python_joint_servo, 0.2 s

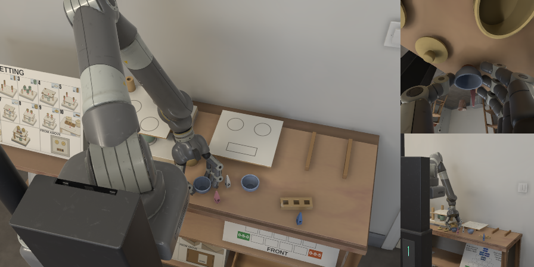R joints -30 68 -24 119 28 23 21, 366 -47 53, -29 -29 -91, 71 -71 0, 51, tips 0 -36 175, 30 34 178, 0 38 178, -30 34 178. Torso joints 932. Camera -404 -336 1302, 60 21 -77, 25 -97 -7
arm.servo_j([-0.526, 1.182, -0.424, 2.084, 0.483, 0.409, 0.368])
arm.gripper.move(0.051)
arm.move_thumb(0.000, -0.036, 0.175)
arm.move_index(0.030, 0.034, 0.178)
arm.move_middle(0.000, 0.038, 0.178)
arm.move_ring(-0.030, 0.034, 0.178)
torso.move(0.932)

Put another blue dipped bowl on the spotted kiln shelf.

arm.servo_j([-0.543, 1.134, -0.447, 2.117, 0.463, 0.432, 0.363])
arm.gripper.move(0.035)
arm.move_thumb(0.000, -0.026, 0.173)
arm.move_index(0.030, 0.029, 0.177)
arm.move_middle(0.000, 0.027, 0.176)
arm.move_ring(-0.030, 0.029, 0.177)
